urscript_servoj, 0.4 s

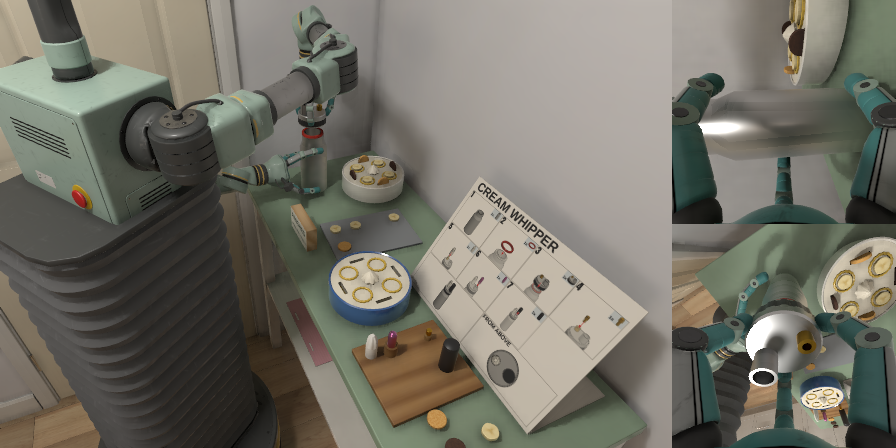R joints 96 14 -93 64 -120 110 -74, 607 -78 244, 0 0 -100, -2 -100 0, 70, tips 0 -43 146, 37 21 146, -37 22 146. L joints 19 5 -48 89 -31 -27 92, 584 -87 92, 87 -49 -9, -32 -40 -86, 131, tips 0 74 147, 63 -37 147, -63 -37 147. Torso joints 468. Base. Camera -393 -762 813, 67 40 -62, 52 -85 1
servoj([1.6675, 0.2401, -1.6233, 1.1253, -2.1008, 1.9269, -1.2910]) # right
rq_move(129) # right
set_thumb([0.000, -0.043, 0.146]) # right
set_index([0.037, 0.021, 0.146]) # right
set_middle([-0.037, 0.022, 0.146]) # right
servoj([0.3376, 0.0932, -0.8344, 1.5545, -0.5397, -0.4626, 1.6071]) # left
rq_move(20) # left
set_thumb([0.000, 0.074, 0.147]) # left
set_index([0.063, -0.037, 0.147]) # left
set_middle([-0.063, -0.037, 0.147]) # left
set_torso([0.468])
set_base([0.000, 0.000, 0.0000])

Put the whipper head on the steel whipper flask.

servoj([1.6649, 0.2367, -1.6250, 1.1184, -2.1000, 1.9233, -1.3020]) # right
rq_move(155) # right
set_thumb([0.000, -0.016, 0.138]) # right
set_index([0.003, 0.001, 0.131]) # right
set_middle([-0.004, 0.003, 0.132]) # right
servoj([0.3688, 0.0599, -0.8230, 1.4855, -0.5517, -0.4330, 1.6045]) # left
rq_move(49) # left
set_thumb([0.000, 0.062, 0.147]) # left
set_index([0.055, -0.032, 0.147]) # left
set_middle([-0.055, -0.032, 0.147]) # left
set_base([0.000, 0.000, 0.0004])
